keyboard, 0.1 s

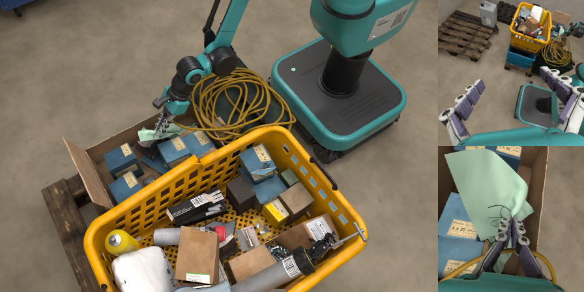R -227 1047 626, -47 84 -29, -52 0 85, 2. L 868 616 698, -59 66 -47, -78 -32 53, 116. Camera 1206, -2 88 47, 100 3 0

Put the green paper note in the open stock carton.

R> d1 z40
